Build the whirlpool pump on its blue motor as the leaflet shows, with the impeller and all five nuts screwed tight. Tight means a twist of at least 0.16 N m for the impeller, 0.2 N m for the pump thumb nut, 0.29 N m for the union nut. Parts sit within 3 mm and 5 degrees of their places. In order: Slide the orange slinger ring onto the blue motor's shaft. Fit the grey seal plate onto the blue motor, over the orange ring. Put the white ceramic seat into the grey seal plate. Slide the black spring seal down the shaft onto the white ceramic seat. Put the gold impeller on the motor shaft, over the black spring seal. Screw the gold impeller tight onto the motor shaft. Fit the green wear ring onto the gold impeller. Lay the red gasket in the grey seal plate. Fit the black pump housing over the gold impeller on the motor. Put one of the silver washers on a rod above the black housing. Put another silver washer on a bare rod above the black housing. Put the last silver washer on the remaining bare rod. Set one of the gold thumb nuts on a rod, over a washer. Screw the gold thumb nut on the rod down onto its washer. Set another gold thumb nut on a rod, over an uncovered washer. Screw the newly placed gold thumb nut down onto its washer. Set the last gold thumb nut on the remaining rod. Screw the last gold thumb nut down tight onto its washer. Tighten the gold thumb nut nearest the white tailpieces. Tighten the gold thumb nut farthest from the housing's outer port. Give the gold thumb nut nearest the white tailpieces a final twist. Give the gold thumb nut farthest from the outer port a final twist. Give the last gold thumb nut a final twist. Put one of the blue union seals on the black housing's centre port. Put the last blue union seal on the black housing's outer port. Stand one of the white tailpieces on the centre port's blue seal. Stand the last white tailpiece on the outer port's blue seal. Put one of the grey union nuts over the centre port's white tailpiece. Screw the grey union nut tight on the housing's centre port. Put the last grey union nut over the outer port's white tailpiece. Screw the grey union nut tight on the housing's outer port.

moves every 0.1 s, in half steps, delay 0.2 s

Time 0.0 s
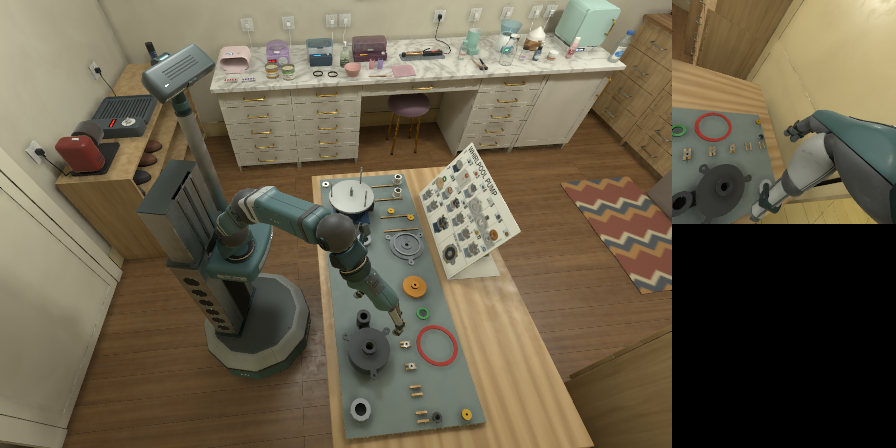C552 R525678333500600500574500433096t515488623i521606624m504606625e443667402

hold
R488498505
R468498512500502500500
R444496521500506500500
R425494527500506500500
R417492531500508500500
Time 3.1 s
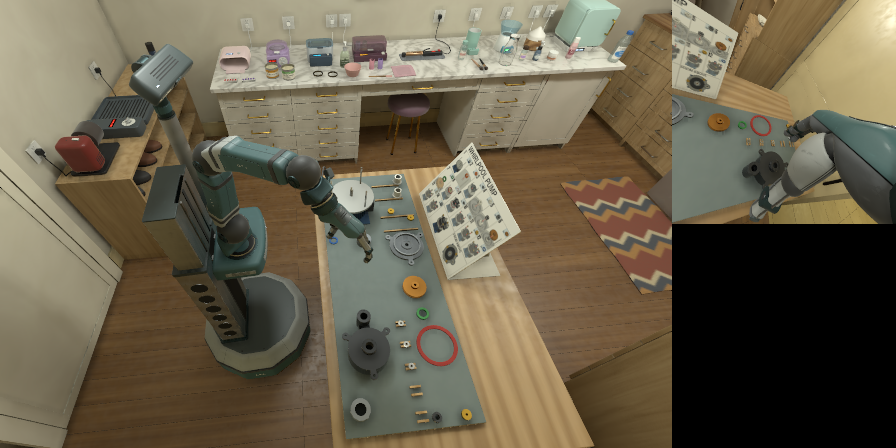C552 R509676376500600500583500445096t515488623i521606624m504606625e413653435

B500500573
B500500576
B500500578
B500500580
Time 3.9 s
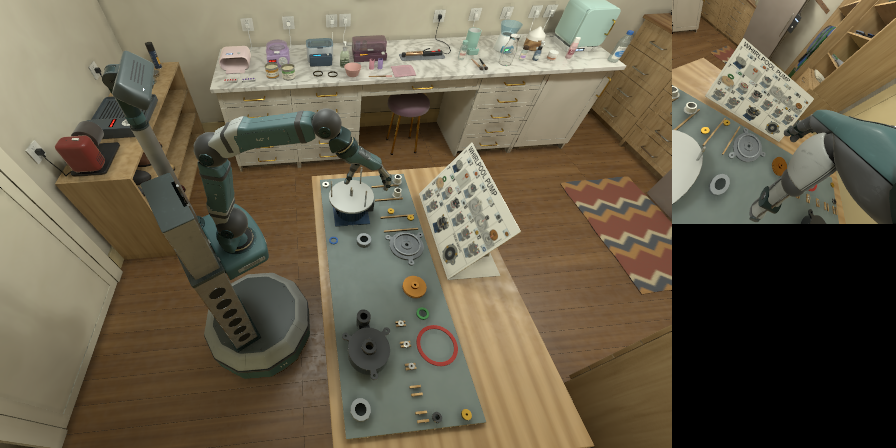C552 R524676434500600500599500487096t515488623i521606624m504606625e412653445

B500500585
B500500585
B500500585
B500500584
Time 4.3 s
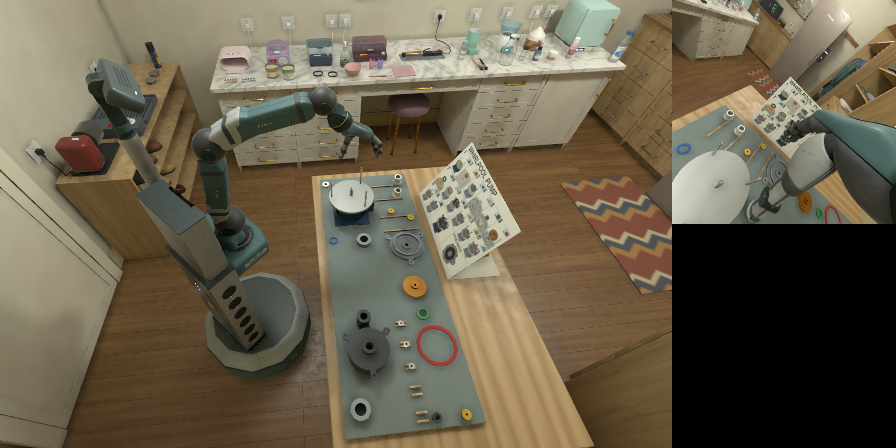C552 R519676472500600500599500516096t515488623i521606624m504606625e409653449

B500500582
B500500580
B500500577
B500500575
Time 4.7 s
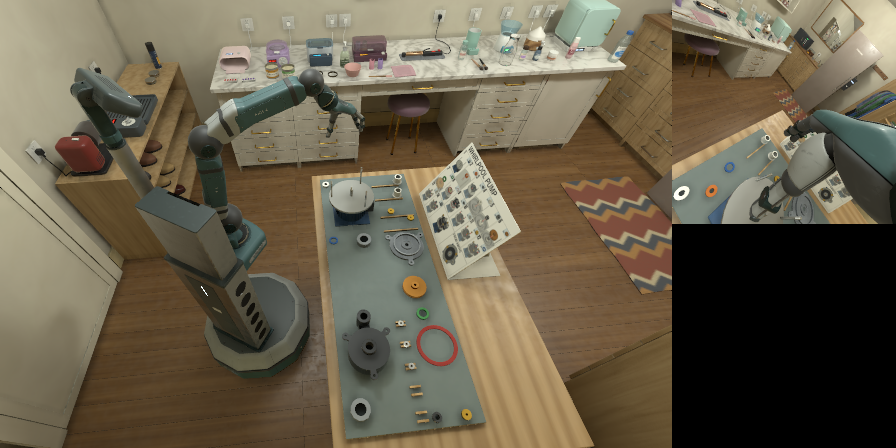C552 R508676499500600500593500538096t515488623i521606624m504606625e405653453

B500500571
B500500567
B500500564
B500500560
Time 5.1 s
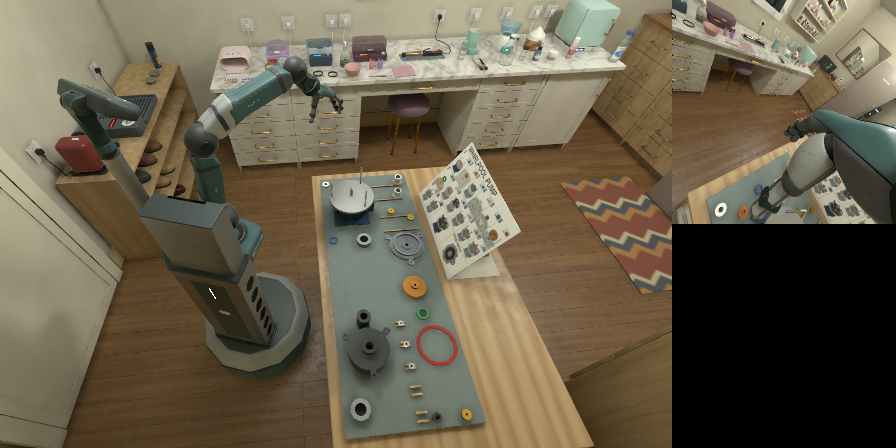C552 R489676527500600500580500560096t515488623i521606624m504606625e401653456

R500500500 B500500556
B500500551
B500500546
B500500541
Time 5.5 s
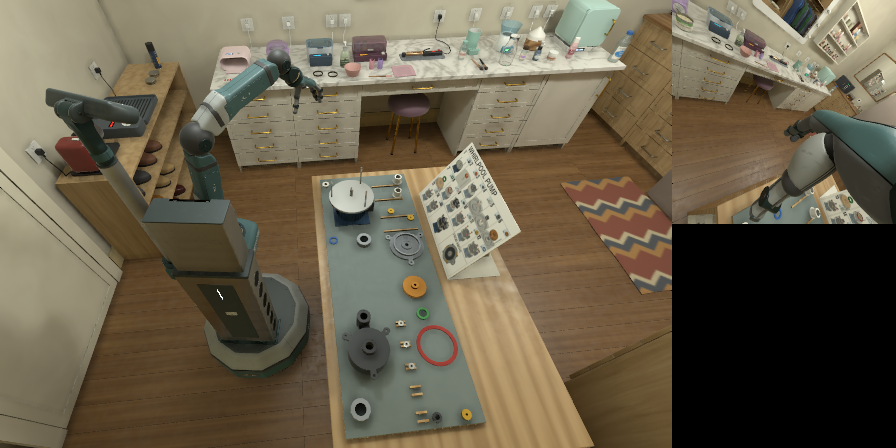C552 R473676541500600500570500572096t515488623i521606624m504606625e398653457

B500500535
B500500530
R503500500 B500500524
B500500518
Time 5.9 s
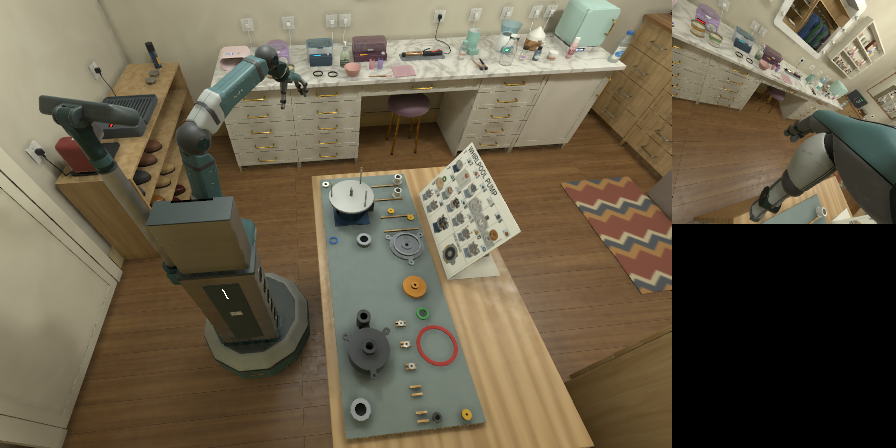C552 R458676551500600500559500581096t515488623i521606624m504606625e395653457

B500500512
B500500507
B503500502
B511500500
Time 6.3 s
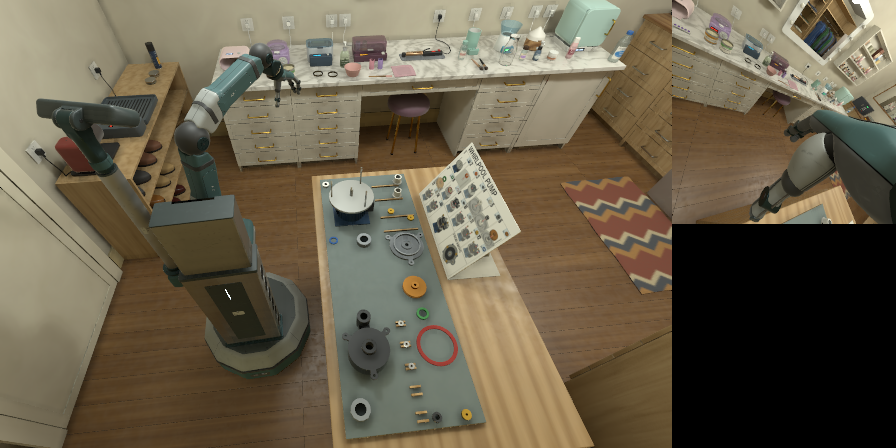C552 R453676554500600500555500583096t515488623i521606624m504606625e394653458

B522500500
B533500500
R500500503 B543500500
B552500500
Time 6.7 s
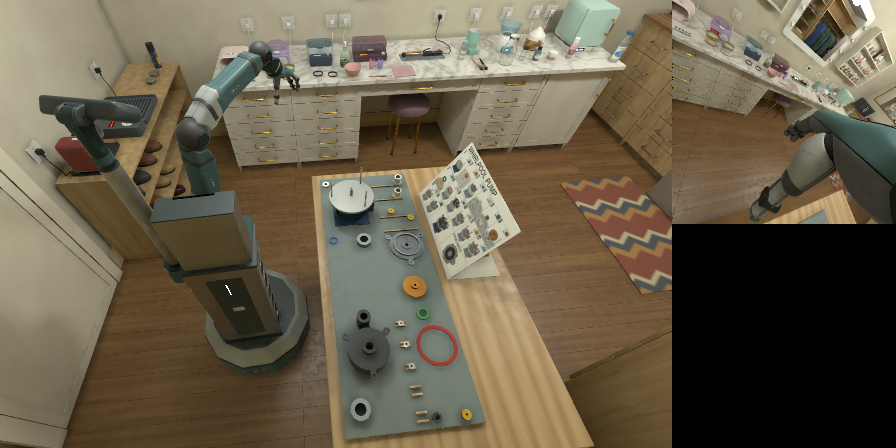C552 R451676561500600500555500584096t515488623i521606624m504606625e393653462

B559500501
B563500501
B565500501
B565500501
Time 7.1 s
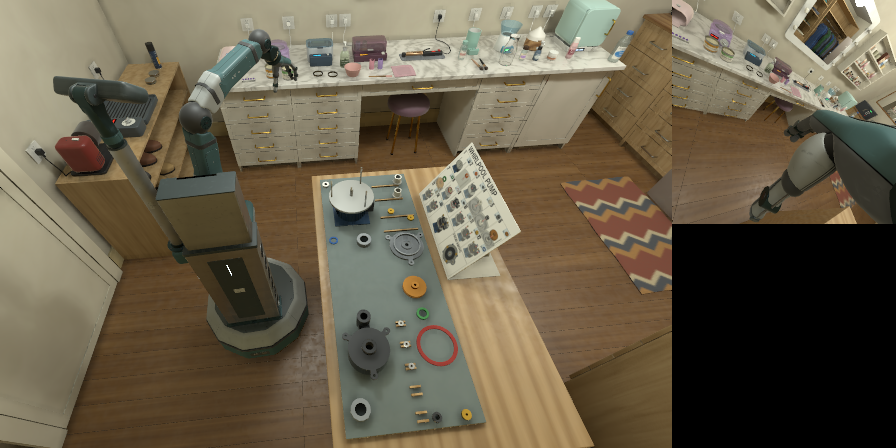C552 R448676584500600500555500584096t515488623i521606624m504606625e390653484

B562500501
B557500501
B551500500
B543500500
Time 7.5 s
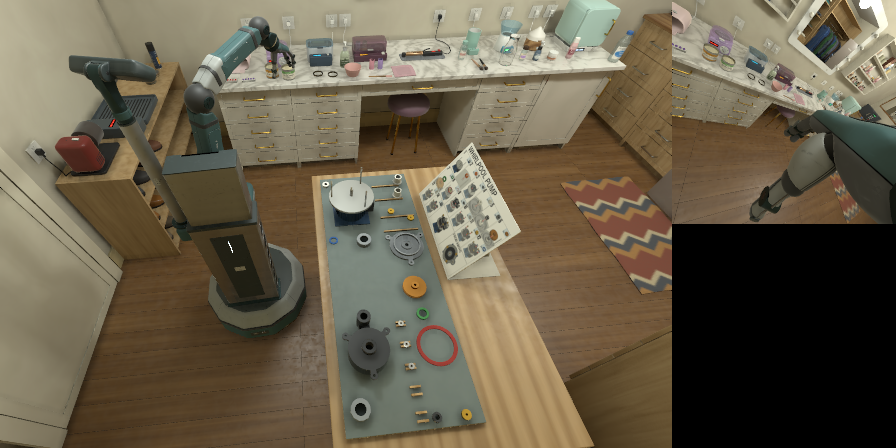C552 R443676612500600500554500584096t515488623i521606624m504606625e385653512

B533500500
B522500500
B510500500
B503500498
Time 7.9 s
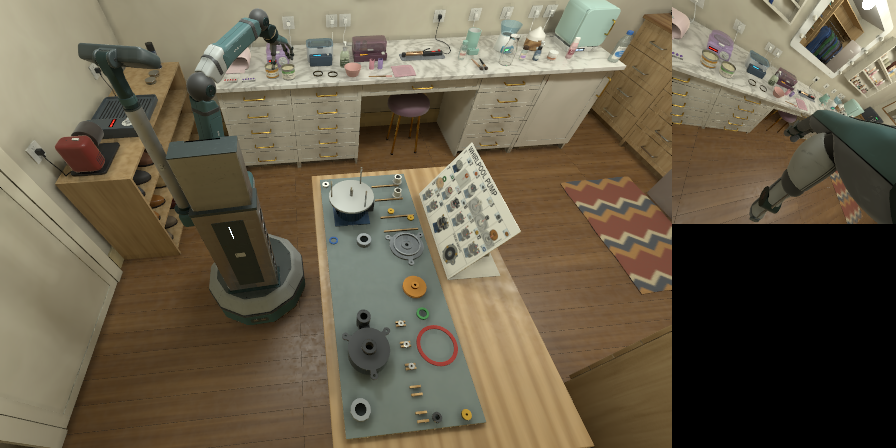C552 R440676629500600500554500584096t515488623i521606624m504606625e382653531

B504500493
B509500485
B514500478
B518500472
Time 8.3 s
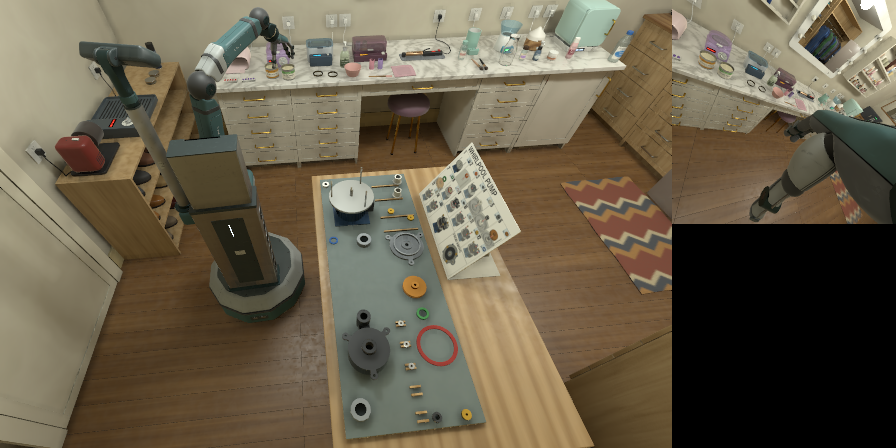C552 R441676630500600500555500583096t515488623i521606624m504606625e382653534

R501500499 B522499466
B525499460
B529499455
B533498450
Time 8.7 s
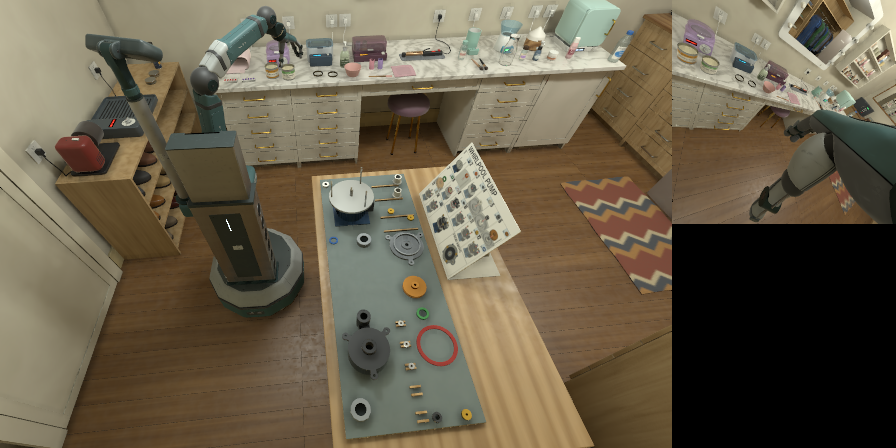C552 R451676632500600500563500578096t515488623i521606624m504606625e383653541

B537498444
R503502500 B539498440
B542497435
B545497430
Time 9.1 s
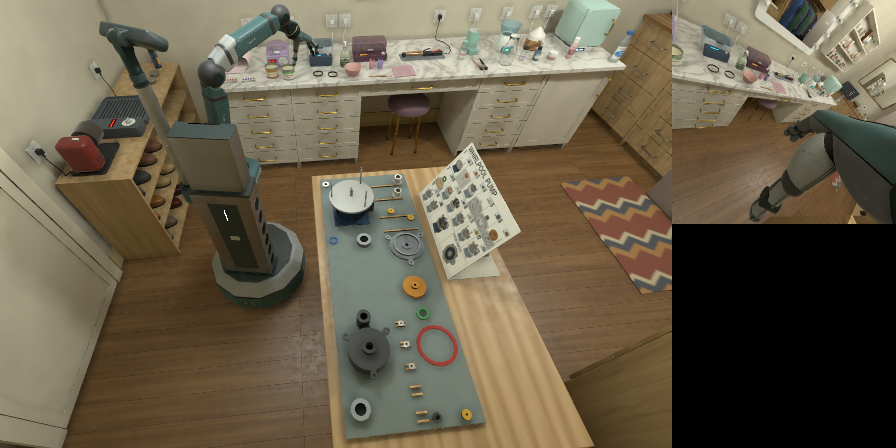C552 R468676635500600500574500567096t515488623i521606624m504606625e386653555

B548497429
B549497425
B551496422
B552496419
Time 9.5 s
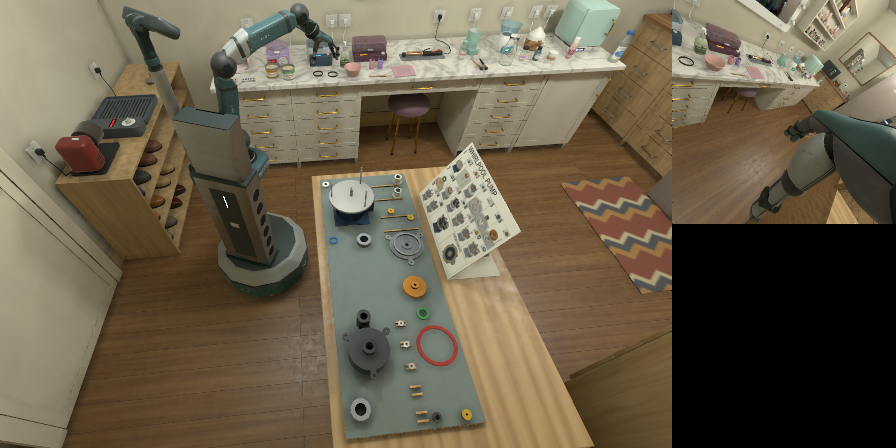C552 R491676633500600500587500549096t515488623i521606624m504606625e393653572

R503500500 B554496419
B554496418
B554495416
B554495416
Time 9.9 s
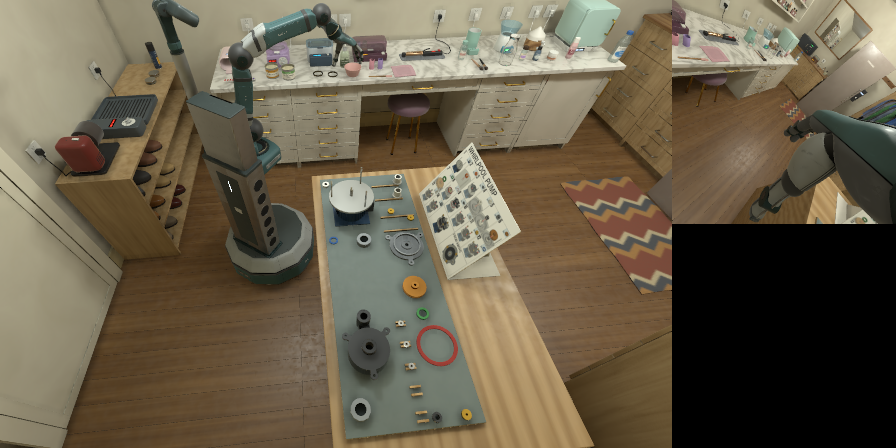C552 R517676625500600500596500526096t515488623i521606624m504606625e407653590

R500500497 B555495418
B554495420
B553495420
B551496423
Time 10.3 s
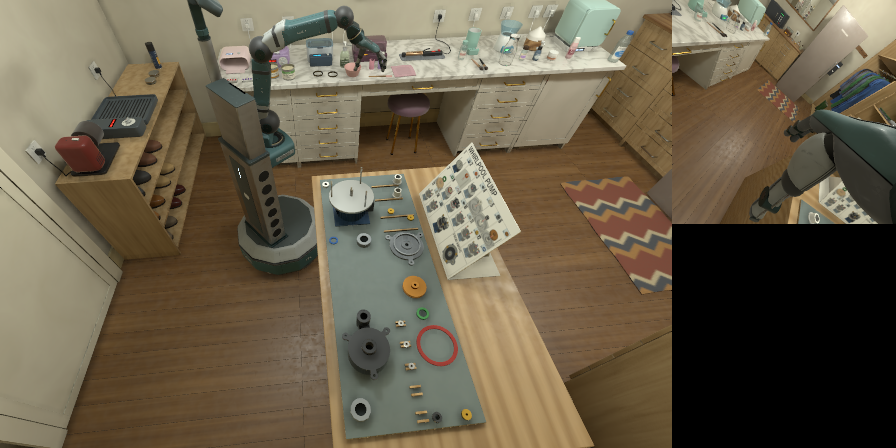C552 R540676610500600500600500500096t515488623i521606624m504606625e425653605

B549496426
B548496427
B546496430
B543496435
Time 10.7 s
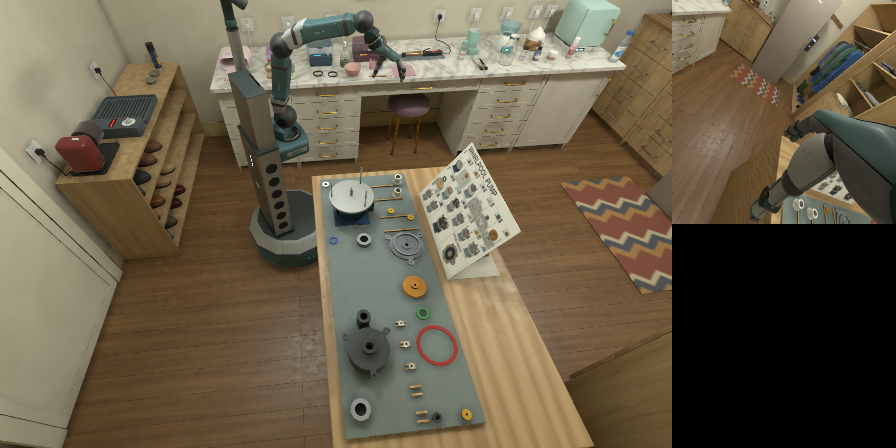C552 R556676594500600500598500479096t515488623i521606624m504606625e445653614

B541497439
R500500500 B538497445
B534497449
B530498455
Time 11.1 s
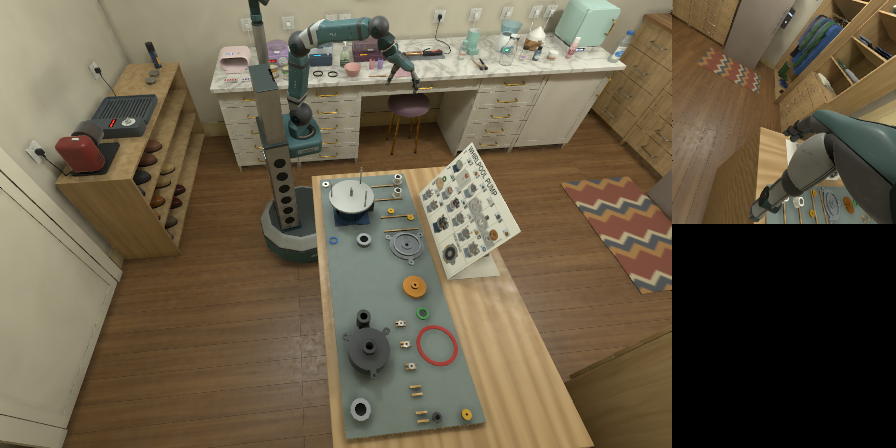C552 R569676573500600500590500457096t515488623i521606624m504606625e464653617

B527498463
B524498468
R500500500 B520499474
B515499481
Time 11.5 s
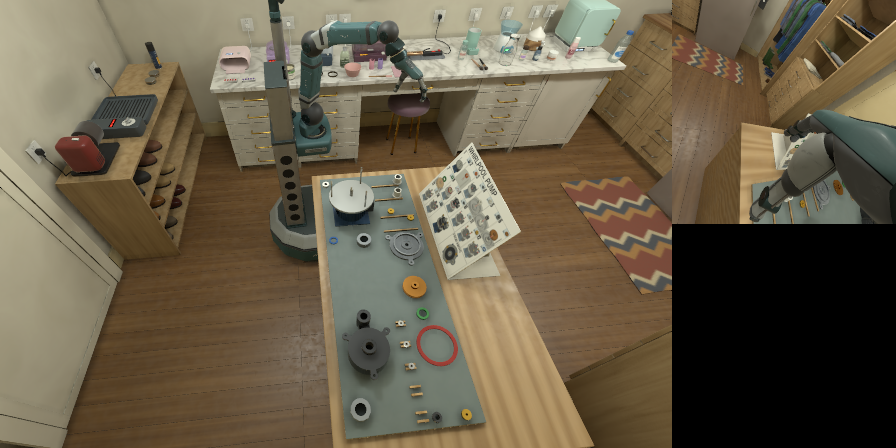C552 R575676558500600500583500445096t515488623i521606624m504606625e477653618

B511499486
R499498501 B507499490
hold
B506499498
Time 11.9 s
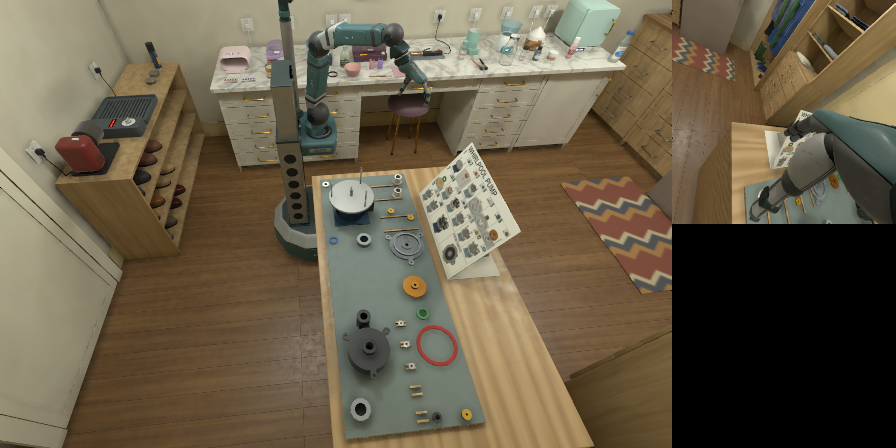C552 R577676552500600500580500440096t515488623i521606624m504606625e484653617

B516499498
B529499501
B540500507
B550500510
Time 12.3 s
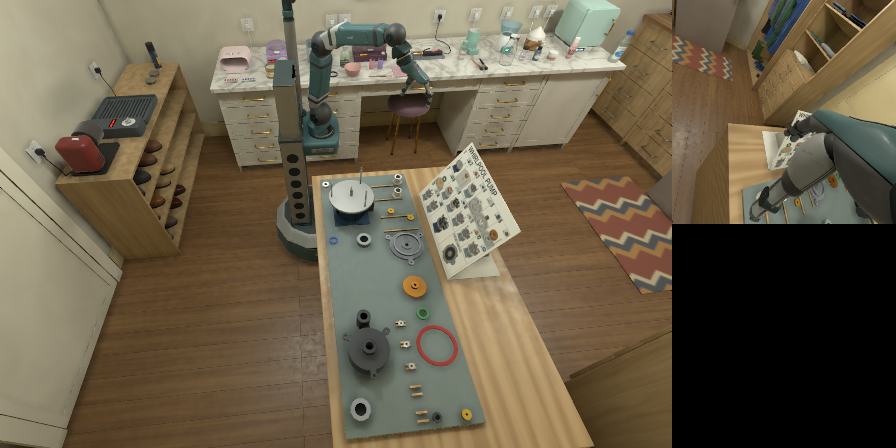C552 R581676551500600500579500438096t515488623i521606624m504606625e488653617

B557501509
B561501509
B563501508
B563502507
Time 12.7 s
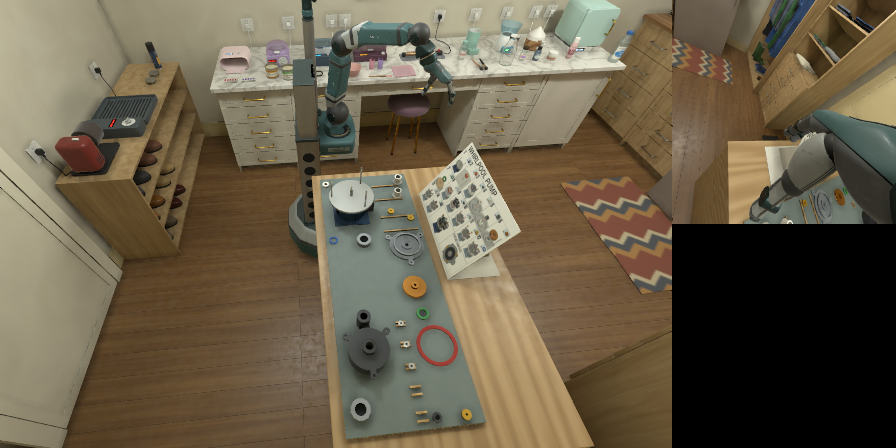C552 R604676553500600500579500439096t515488623i521606624m504606625e509653619

B560502506
B553502503
B544502502
B534502501
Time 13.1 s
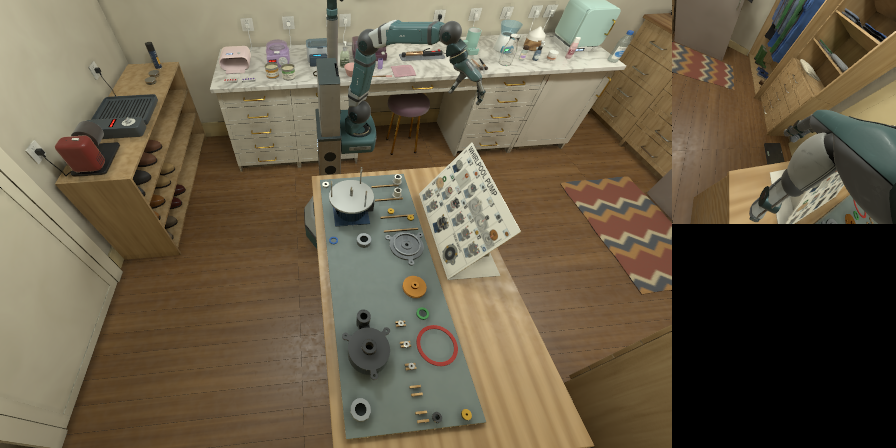C552 R631676556500600500580500440096t515488623i521606624m504606625e536653621

B522502499
B510501497
B502501490
B499501478
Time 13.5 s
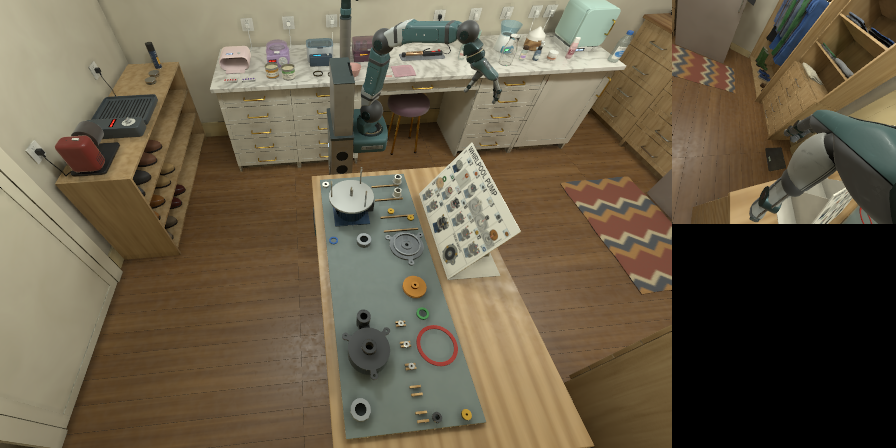C552 R645676558500600500580500440096t515488623i521606624m504606625e551653622

B499501463
R501500499 B500501450
R499500499 B500501440
B500501433
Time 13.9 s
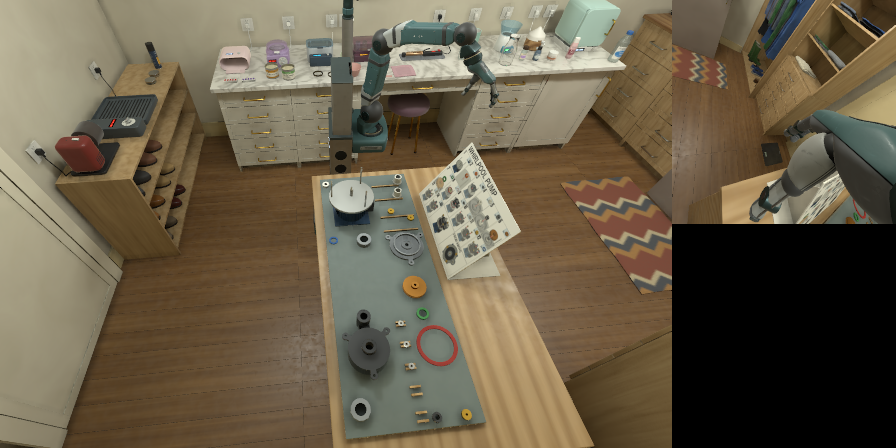C552 R640676551500600500576500435096t515488623i521606624m504606625e552653621

R499500499 B500501429
B500501429
B500501433
B500501440
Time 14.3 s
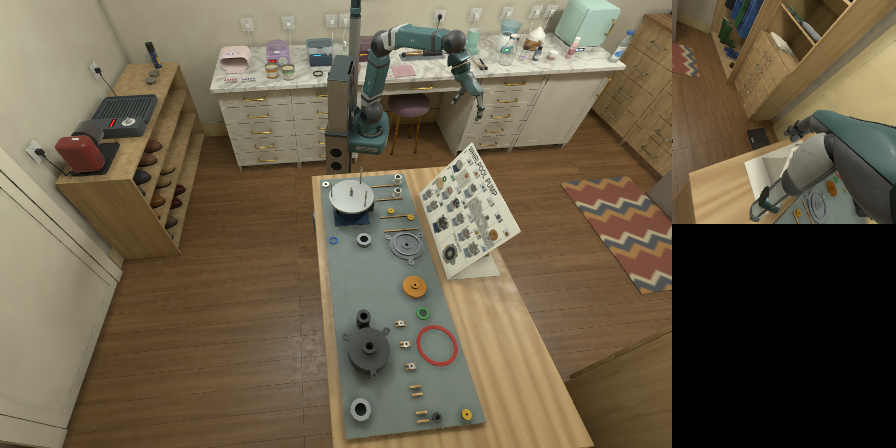C552 R623676531500600500562500422096t515488623i521606624m504606625e550653617

B500501451
R500500500 B500501464
B500501479
R501500501
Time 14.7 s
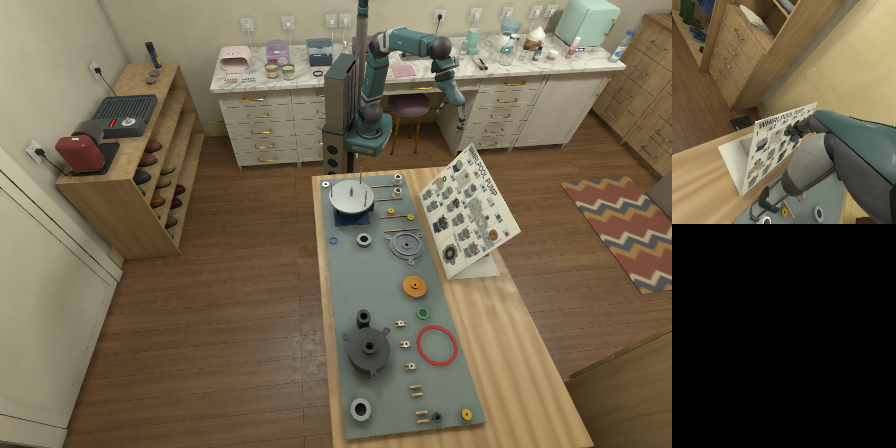C552 R603676515500600500546500411096t515488623i521606624m504606625e548653614

hold
hold
hold
B500500500
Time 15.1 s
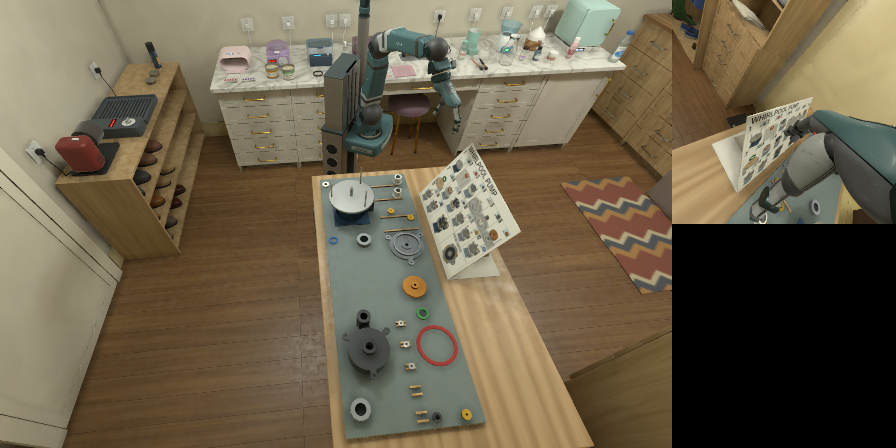C552 R601676513500600500544500410096t515488623i521606624m504606625e548653613

R500496500
R500488500e500488500
R500478500e500476500
R500470500e499466501
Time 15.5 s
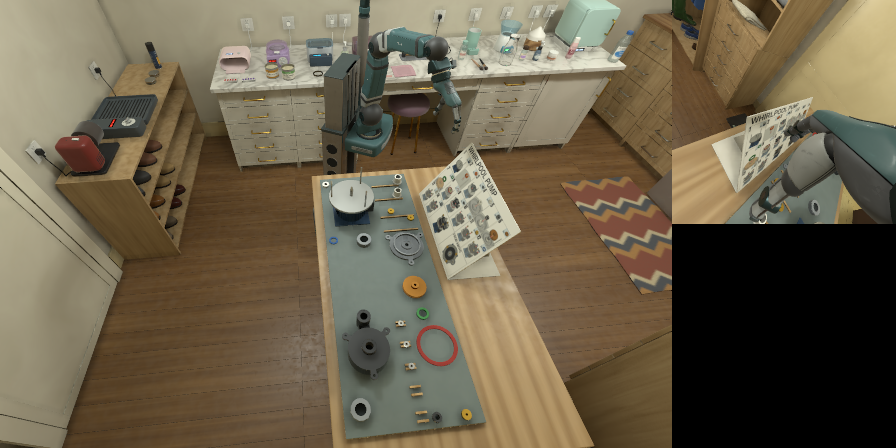C552 R601676513500600500544500410096t515488623i521606624m504606625e548653613

R500462500e500462500
R500452500e501460499
R500450500e502460496
R500454500e500460497
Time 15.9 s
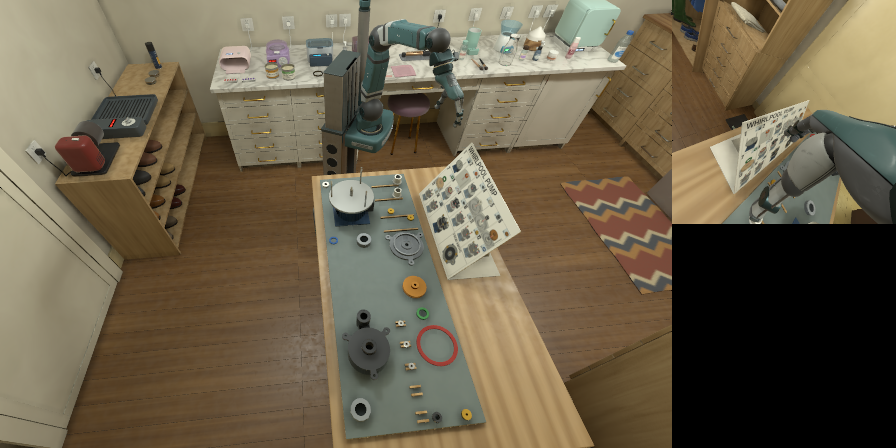C552 R601668513500600500544500410096t515488623i521606624m504606625e548646613

R500458500e500460500
R500460500e500460500
R500462500e500460500
R500460500e500460500
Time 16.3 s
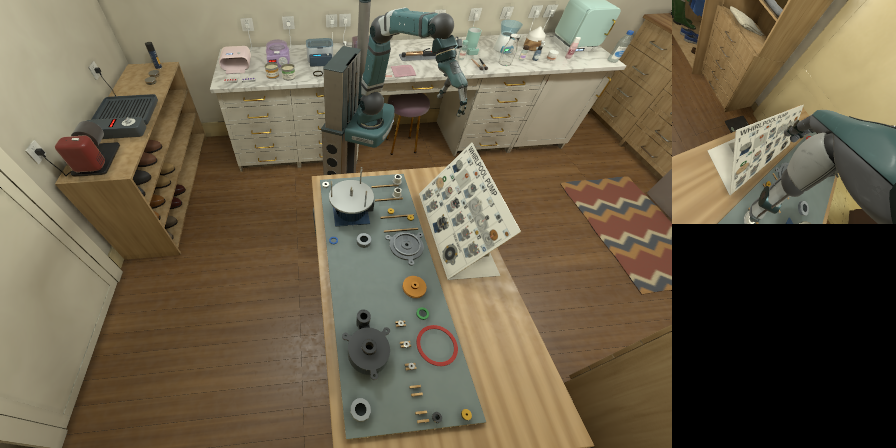C552 R601657513500600500544500410096t515488623i521606624m504606625e548637613

R500462500e500460500
R500460500e500460500
R500460500e500460500
R500462500e500460500
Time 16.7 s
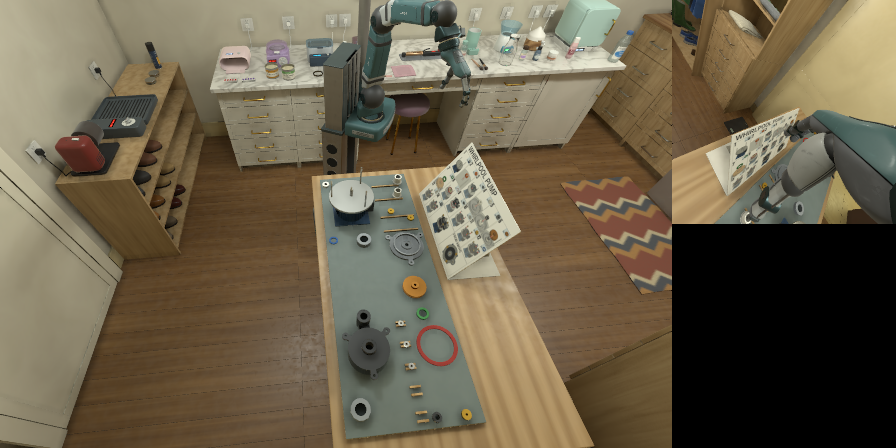C552 R601650513500600500544500410096t515488623i521606624m504606625e548628613

R500460500e500460500
R500462500e500460500
R500462500e500460500
R500460500e500460500
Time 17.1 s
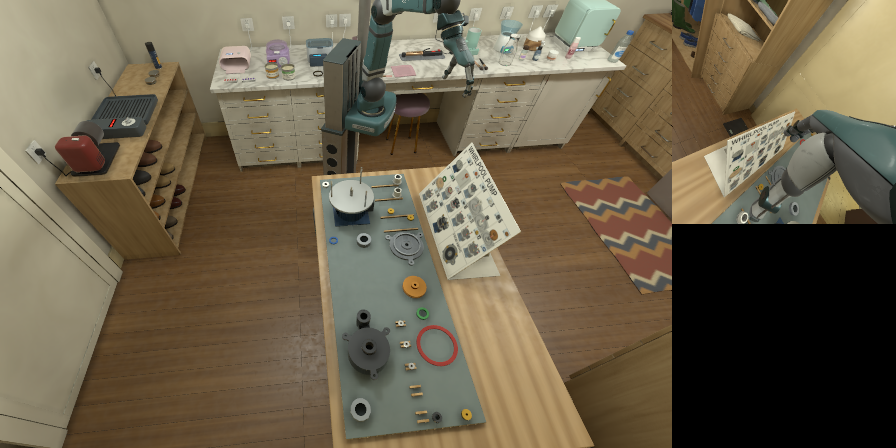C552 R601641513500600500544500410096t515488623i521606624m504606625e548620613

R500458500e500460500
R500460500e500460500
R500462500e500460500
R500462500e500460500
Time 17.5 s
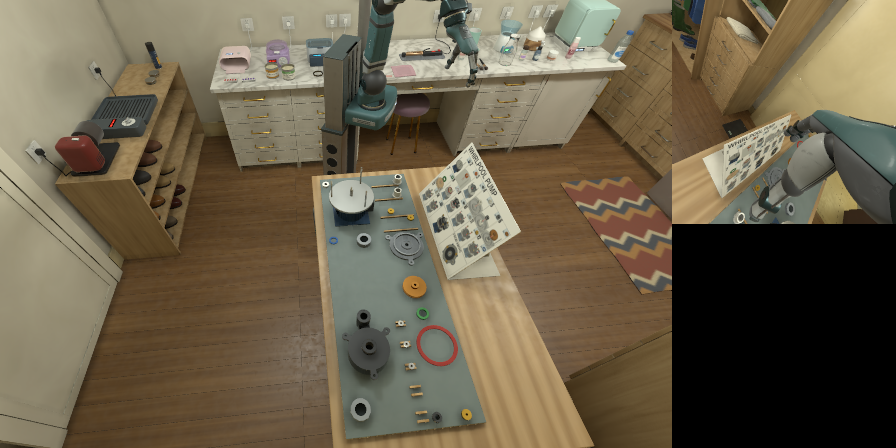C552 R601631513500600500544500410096t515488623i521606624m504606625e548611613

R500460500e500460500
R500458500e500460500
R500464500e499460501
R500472500e498460504
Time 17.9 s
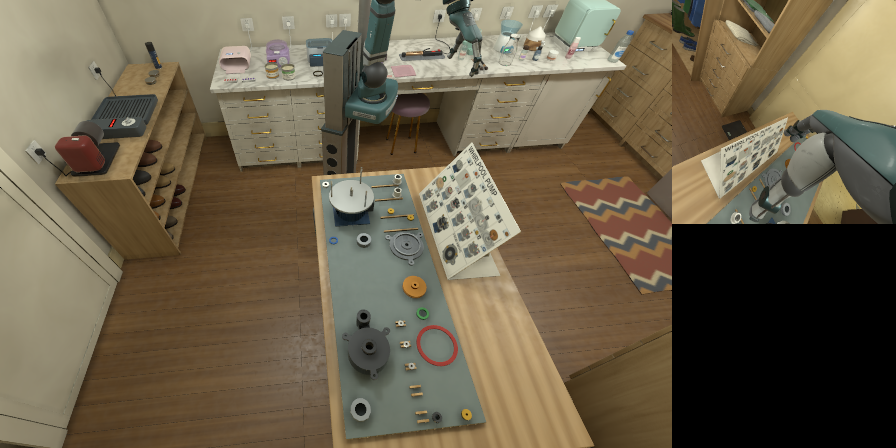C552 R601624513500600500544500410096t515488623i521606624m504606625e548602613

R500482500e498470504
hold
hold
hold
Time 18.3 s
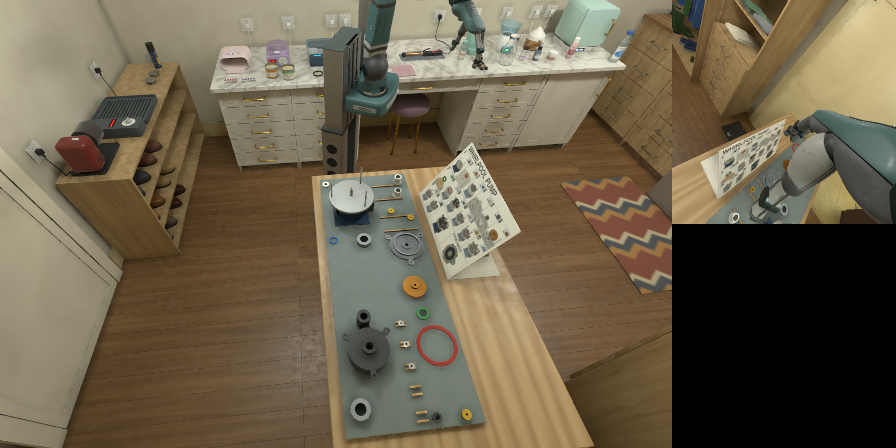C552 R601617513500600500544500410096t515488623i521606624m504606625e548594613

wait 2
Ri499500500m500495500
Ri497500500m500471496
Ri495500500m501446477
Ri495500500m502447460
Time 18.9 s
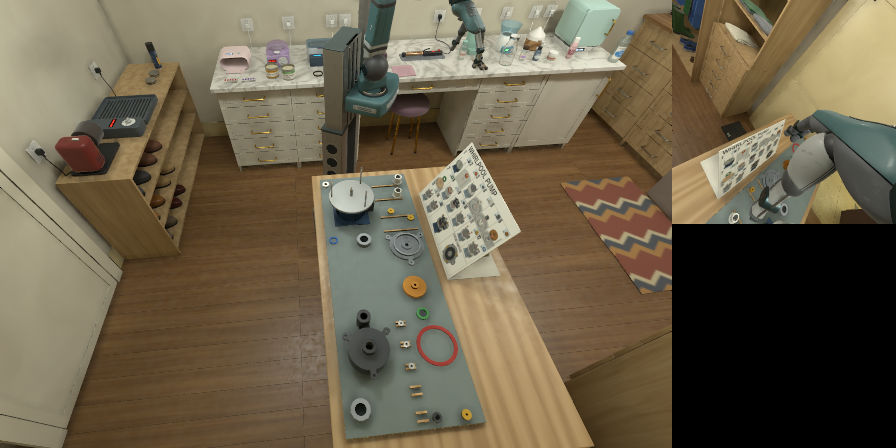C552 R601617513500600500544500410096t515488623i521606624m504606625e548594613

Rm502468455
Rm501489471
hold
Rm500500496
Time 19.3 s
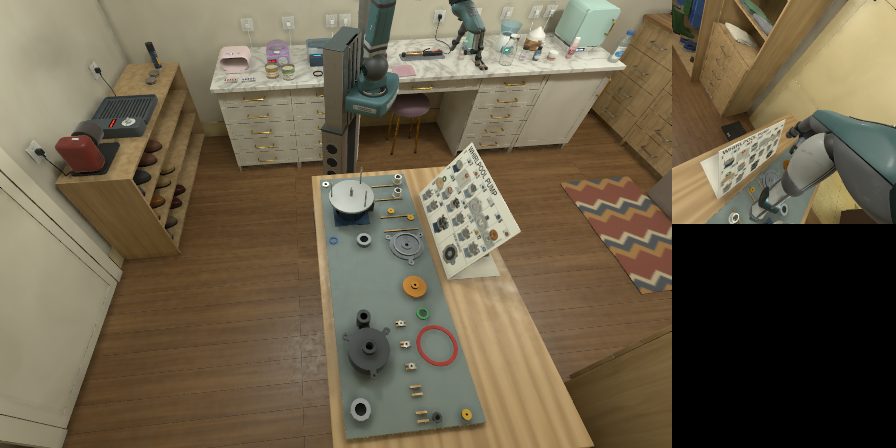C552 R601617513500600500544500410073t515488623i516605624m506545587e548594613

hold
R497502500t500505502i500490502
R480516499500506500500t500512501i500483498
R461534495501512499500t500512501i500484497
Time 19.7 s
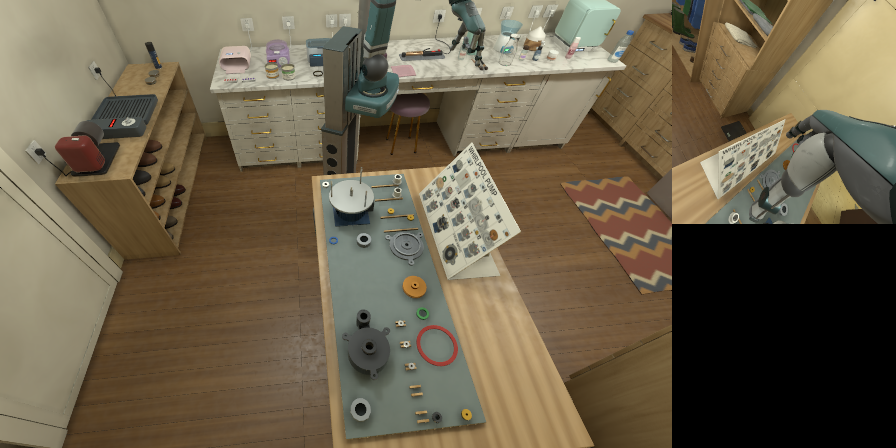C552 R601617513500600500544500410072t515488623i515605624m506544574e548594613

R441552494500518497500t500512500i500487488
R425566491502522496500i501488484
R418570492502524496500t500503497i501489487
R417572491500526497500t500506493i500497494
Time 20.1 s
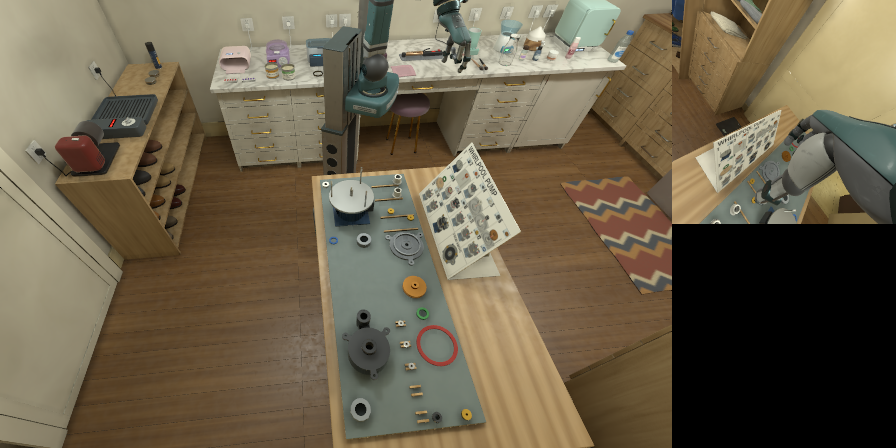C552 R593624512501600500536500407048t515501626i515585620m506544574e546594618

R414572491500526497500t500511485i500498499
R413572489500526497500t500511484i500498500
R413572489500526497500t500509488
R413572489500526497500t500503502i501493498m500500499
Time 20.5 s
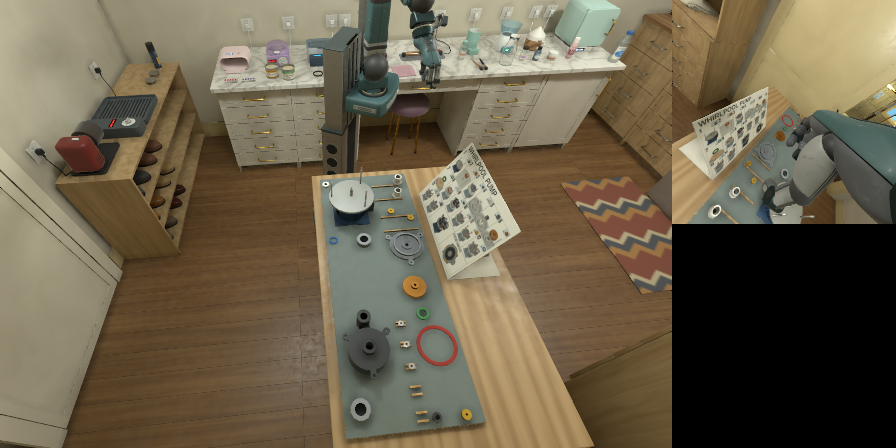C552 R576640511505600501518500402035t516510618i516576608m506544574e544594624

R414572491500526497500t500499501i500499500m500500501
R413572492500526497500t500504497i500497499m500499500
R410572492500526497500t501512493i501493498m500500497
R411572491500528497500t501517493i502487495m500500497
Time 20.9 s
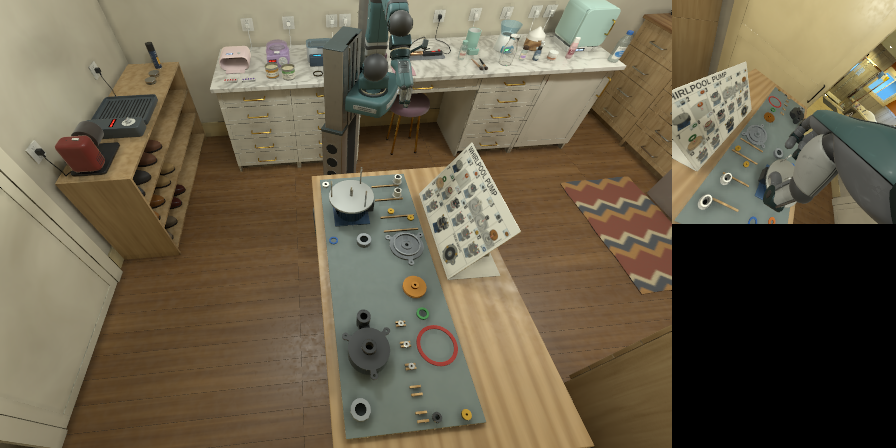C552 R557658509508600500495500400025t516517610i517571607m506544574e544594626

R411574491499526496500t500498500i499505501m500500501
R413574492499526499500t500492502m500500502
R411572493499526499500m500500502
R411572493499526499500
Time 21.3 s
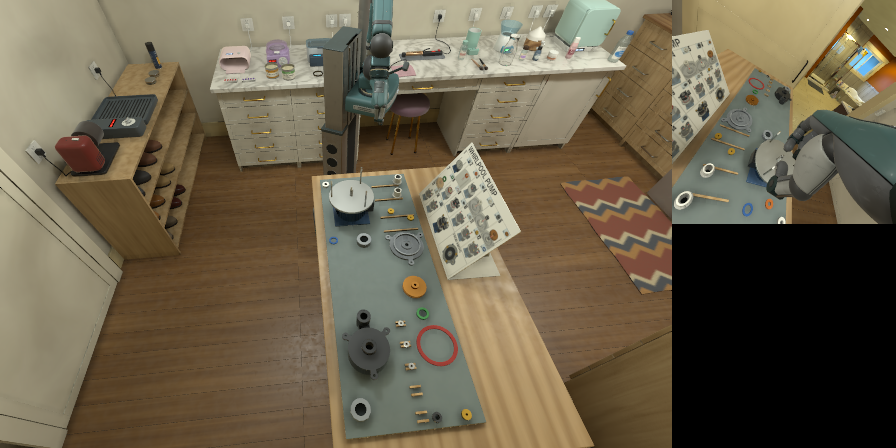C552 R542672507511599498478500402009t516530604i518564604m506543572e545594621

R413572492497524497500
R413574492497524497500
R414576494497524497500
R418580495499522499500
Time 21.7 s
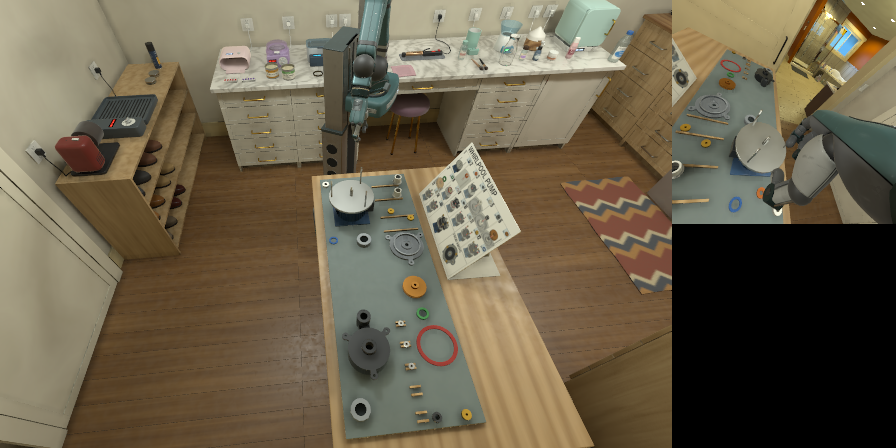C552 R522690505513599494458500409024t517520606i516574607m506543574e543594611

R428586494497518500500
R439594495497514500500
R455600497499512499500
R469606498499508499500
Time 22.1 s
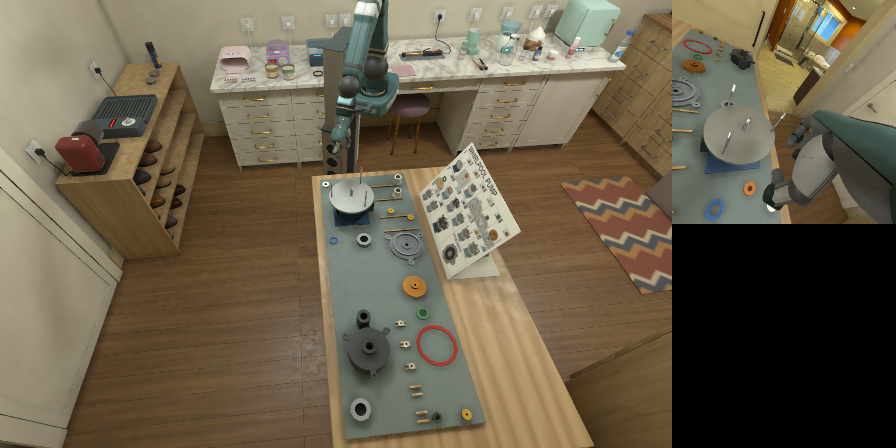C552 R508705503514599491446500416024t517520606i516574607m506543574e537597598

R482608500
R490608501
R496602501499500501500
R497594500
